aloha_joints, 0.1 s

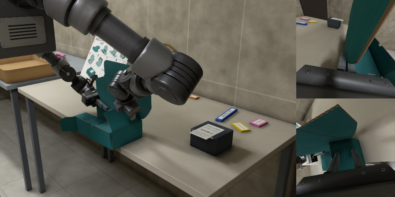R joints 42 44 -90 118 -11 -48 -63, 431 -120 905, 49 44 -75, 1 -86 -51, 36. L joints 48 32 -104 66 2 43 -139, 481 101 852, 4 -95 -30, -100 -3 -5, 3. Torso joints 889. Base. Camera -260 -966 1353, 64 69 -34, 73 -68 0
[0.830, 0.566, -1.807, 1.145, 0.035, 0.747, -2.427, 0.03, 0.727, 0.767, -1.573, 2.068, -0.187, -0.830, -1.093, 0.33, 0.889, 0.000, 0.000, 0.000]

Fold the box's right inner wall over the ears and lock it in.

[0.834, 0.561, -1.815, 1.139, 0.032, 0.752, -2.436, 0.00, 0.816, 0.650, -1.574, 2.048, -0.504, -1.028, -0.867, 0.33, 0.889, 0.000, 0.000, 0.000]
